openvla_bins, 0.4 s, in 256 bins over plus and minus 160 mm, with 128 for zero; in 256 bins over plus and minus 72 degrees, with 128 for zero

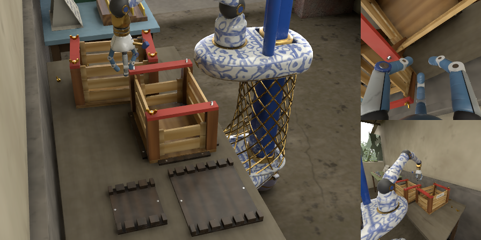R -211 -193 1800, 0 80 60, -73 41 -55, 40, tips 0 -28 146, 24 14 147, -24 14 147. Base. Camera 1953, 0 -80 -59

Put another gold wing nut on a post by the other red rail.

128 128 128 128 128 128 71 128 128 128 128 128 128 128 128 128 135 41 128
